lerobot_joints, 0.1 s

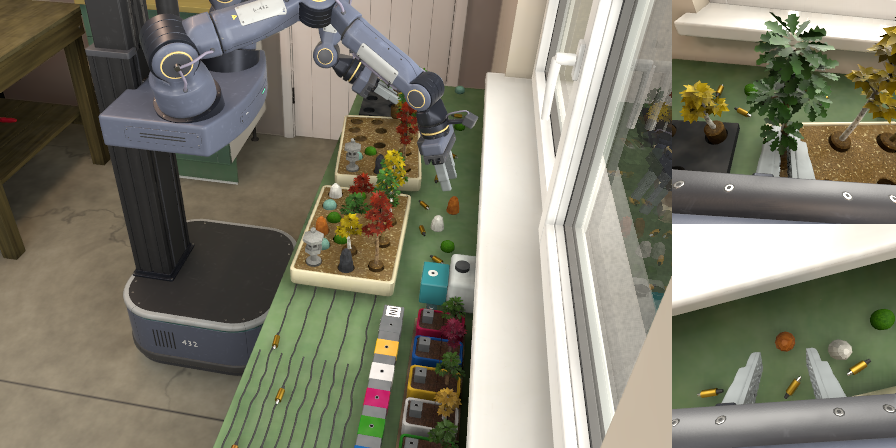R joints -33 90 -68 63 -115 -43 166, 680 -135 87, 34 -5 -94, -16 -99 0, 46. L joints 1 61 -11 126 0 -68 -12, 509 205 115, 87 1 -50, 0 -100 -1, 6. Torso joints 494. Base. Camera 676 -1444 917, -16 78 -60, 98 20 1
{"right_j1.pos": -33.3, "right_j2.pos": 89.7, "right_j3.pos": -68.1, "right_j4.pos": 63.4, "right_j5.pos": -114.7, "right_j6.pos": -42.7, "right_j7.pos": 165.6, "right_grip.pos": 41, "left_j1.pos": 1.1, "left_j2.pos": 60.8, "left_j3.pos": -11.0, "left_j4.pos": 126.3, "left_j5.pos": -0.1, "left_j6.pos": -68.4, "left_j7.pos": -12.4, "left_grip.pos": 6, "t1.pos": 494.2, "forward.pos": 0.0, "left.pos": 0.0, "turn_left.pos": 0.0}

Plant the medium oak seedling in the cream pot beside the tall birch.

{"right_j1.pos": -33.3, "right_j2.pos": 89.7, "right_j3.pos": -68.0, "right_j4.pos": 63.5, "right_j5.pos": -114.7, "right_j6.pos": -42.6, "right_j7.pos": 165.6, "right_grip.pos": 41, "left_j1.pos": -0.6, "left_j2.pos": 61.9, "left_j3.pos": -9.9, "left_j4.pos": 122.0, "left_j5.pos": 2.7, "left_j6.pos": -64.9, "left_j7.pos": -13.1, "left_grip.pos": 4, "t1.pos": 494.2, "forward.pos": 0.0, "left.pos": 0.0, "turn_left.pos": 0.0}
